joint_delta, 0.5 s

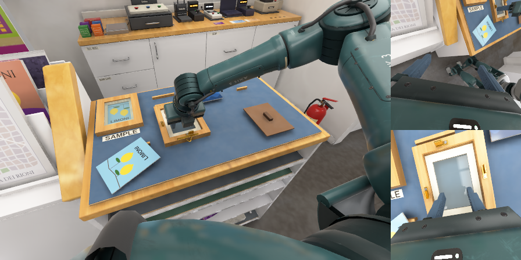R joints 105 32 -122 106 -112 58 84, 524 -131 31, 44 0 -90, 0 -100 0, 51. L joints 11 71 18 104 108 -101 -11, 385 389 185, 21 -55 -81, -57 -74 36, 110. Torso joints 411. Base. Head -20 46. Camera 104 -27 440, 65 -24 -72, -34 -94 0

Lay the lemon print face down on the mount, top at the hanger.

R541516528511555533462499 L501501499500500500500500 B500500500
